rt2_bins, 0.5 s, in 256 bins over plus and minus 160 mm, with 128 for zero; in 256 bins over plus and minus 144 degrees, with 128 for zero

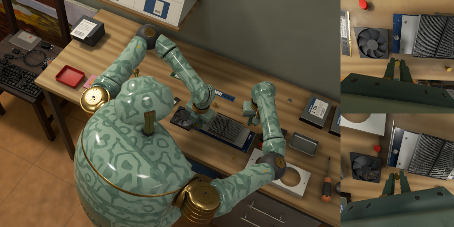R 602 -93 61, 0 0 -100, -69 72 1, 15. L 429 54 61, -1 0 -100, 15 -99 0, 15. Base. Camera -265 -467 1419, 40 39 -83, 73 -69 2

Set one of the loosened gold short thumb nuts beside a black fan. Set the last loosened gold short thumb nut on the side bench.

0 157 136 95 128 128 91 230 83 136 95 128 128 102 230 128 128 128
